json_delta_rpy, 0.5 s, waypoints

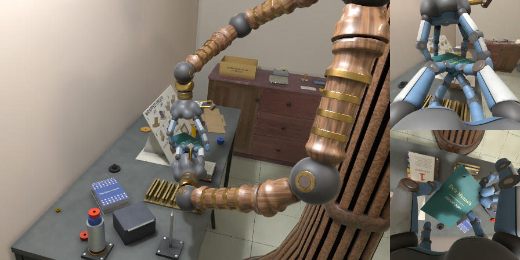R 531 -58 232, -14 11 -98, 55 83 2, 101, tips 0 -59 179, 121 0 174, 0 61 179, -122 0 174. L 500 14 227, 25 -97 0, -68 -18 71, 11, tips 0 15 177, 14 1 177, -1 -15 176, -16 -1 176. Base. Camera 263 1052 878, 19 -87 -46, -97 -25 7

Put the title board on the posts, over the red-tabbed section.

{"right": {"position": {"x": -4.7, "y": -21.9, "z": 0.0}, "rotation": {"roll": 0.0, "pitch": 0.1, "yaw": -3.9}, "grip": 0.44, "thumb": {"thumb_x": 0.0, "thumb_y": 6.2, "thumb_z": -1.0}, "index": {"index_x": 0.2, "index_y": 0.0, "index_z": -0.5}, "middle": {"middle_x": 0.0, "middle_y": -8.3, "middle_z": -1.2}, "ring": {"ring_x": 0.4, "ring_y": 0.0, "ring_z": 0.2}}, "left": {"position": {"x": -4.0, "y": 15.5, "z": 0.0}, "rotation": {"roll": 8.3, "pitch": 3.9, "yaw": 2.0}, "grip": 0.12, "thumb": {"thumb_x": 0.0, "thumb_y": 6.9, "thumb_z": 1.5}, "index": {"index_x": 8.4, "index_y": -0.9, "index_z": 2.2}, "middle": {"middle_x": 0.3, "middle_y": -6.1, "middle_z": 1.7}, "ring": {"ring_x": -6.3, "ring_y": 0.4, "ring_z": 1.5}}, "base": {"forward": 0.4, "left": 0.1, "turn_left": 0.0}}
